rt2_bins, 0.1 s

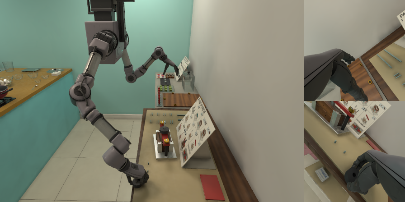R 252 -605 29, 0 0 -100, 96 27 0, 40, tips 15 19 124, 23 73 125, 5 75 125, -11 40 62, -27 38 56. L 449 280 335, 0 0 -100, -100 0 0, 96, tips 15 12 123, 26 -105 124, 5 -106 125, -16 -106 122, -40 -102 103. Base. Camera 355 -1284 788, -4 91 -41, 100 4 0

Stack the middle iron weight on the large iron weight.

0 128 127 134 128 128 128 189 128 127 129 128 128 128 128 129 128 128 128 128 128 128 128 128 128 128 128 128 128 0 128 128 128 128 128 128 128 128 128 128 128 128 128 128 128 128 128 128
